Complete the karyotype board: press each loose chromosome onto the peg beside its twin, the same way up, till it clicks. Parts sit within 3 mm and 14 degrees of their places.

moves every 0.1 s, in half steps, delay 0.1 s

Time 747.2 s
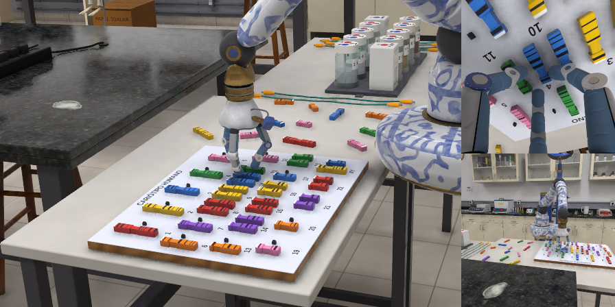C520 R501643632500600500401500485032t500476646i521512646m479512647e561528621

R499496492500464500500t500512500i490494500m510494500
R499502492500464500500t500506500i495497500m505497500
R498504494500464500500t500509496i488493494m513492493
R501508496500466500500t500502500i498499500m502499500
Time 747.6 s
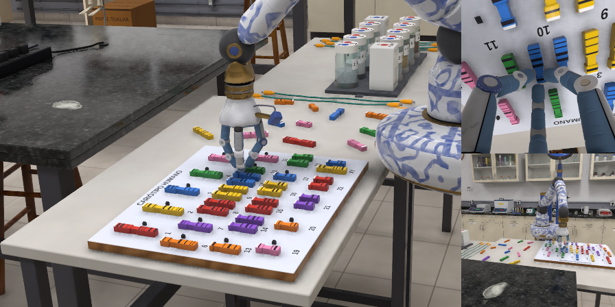C520 R501643631500600500410500457012t500486646i513507646m488507647e561527624

R502508499500468500500t500505498i493496497m507496497
R500512500500480500500t500516491i480489486m520489486
R500514500500492500500t500499501i501501501m499501501
R500518500t500502500i497499499m503498499
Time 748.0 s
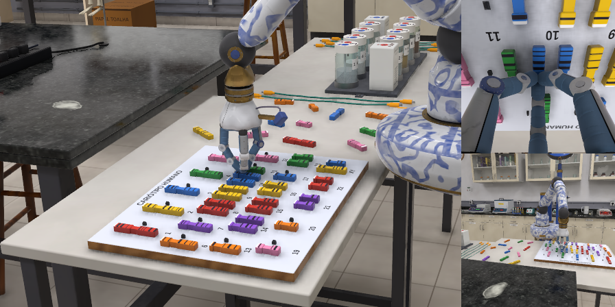C520 R501644631500600500419500442000t500492644i506503643m494503644e560527625

R500522500t500502499i495497497m505497497
R500528500t500511494i485491489m516491489e488516490
R500530500t500516490i479487483m522486482e488516490
Rt500519488i475484478m526484477e490516495
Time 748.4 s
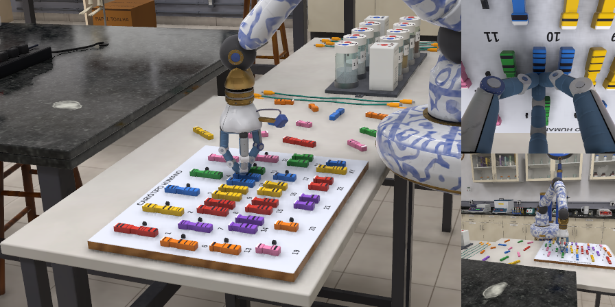C520 R501645631499600500419499441000t500494642i506504643m494504644e559528624

R497524499t500520488i474483477m527483476
R497510499t500513493i481487485m520487484
R497492499t500499501i496497498m504497497
R497470499t500484504i513506503m488507503
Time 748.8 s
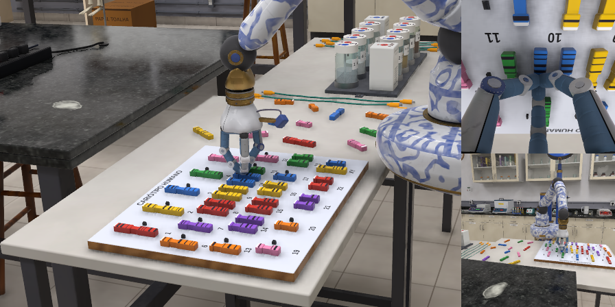C520 R501646631500600500419500441000t500495642i505504643m495504643e560528624

R500454500t500479503i519510503m481511503
R502464499t500482503i517510503
R500486500
hold
